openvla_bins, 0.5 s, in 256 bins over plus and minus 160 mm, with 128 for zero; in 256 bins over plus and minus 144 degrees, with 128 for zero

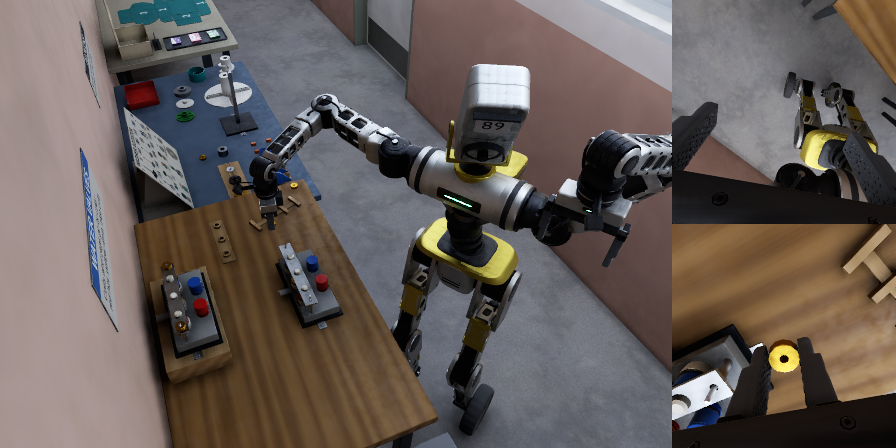R -200 -4 1616, 2 71 70, -15 -69 71, 25. L 442 39 970, 3 72 70, -80 -40 44, 110. Base. Camera 2097, -3 -72 -70

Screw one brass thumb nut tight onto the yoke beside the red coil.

165 168 54 127 109 110 38 128 128 128 128 128 128 255 128 128 128
